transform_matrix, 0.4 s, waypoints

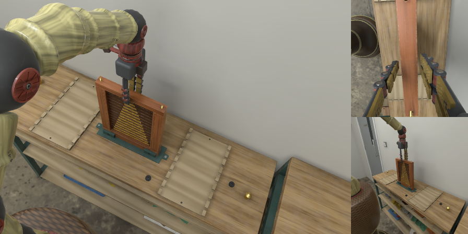R 582 28 336, 0 0 -100, 100 1 0, 45. Base. Camera 72 -278 1103, 54 15 -83, 42 -90 12
matrix: -0.012 1.000 0.003 0.582 1.000 0.012 0.004 0.028 0.004 0.003 -1.000 0.336; gripper: 0.045
base: 0.000 0.000 0.000

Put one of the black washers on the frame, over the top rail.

matrix: -0.012 1.000 0.003 0.583 1.000 0.011 0.004 -0.011 0.004 0.003 -1.000 0.378; gripper: 0.042
